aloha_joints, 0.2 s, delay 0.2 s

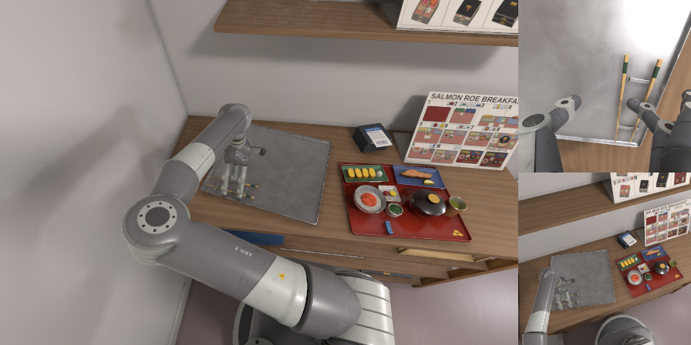R joints -88 74 -81 101 48 95 143, 498 342 50, 0 0 -100, -100 3 0, 80, tips 0 -53 176, 30 125 156, 0 50 178, -30 124 157. Torso joints 748. Base. Camera 11 171 767, 56 11 -82, 19 -98 0
[-1.541, 1.297, -1.422, 1.765, 0.830, 1.653, 2.489, 0.53, 0.000, -0.053, 0.176, 0.030, 0.125, 0.156, 0.000, 0.050, 0.178, -0.030, 0.124, 0.157, 0.748, 0.000, 0.000, 0.000]

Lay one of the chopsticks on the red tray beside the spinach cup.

[-1.537, 1.330, -1.400, 1.761, 0.876, 1.631, 2.498, 0.53, 0.000, -0.053, 0.176, 0.030, 0.125, 0.157, 0.000, 0.051, 0.178, -0.030, 0.124, 0.157, 0.748, 0.000, 0.000, 0.000]
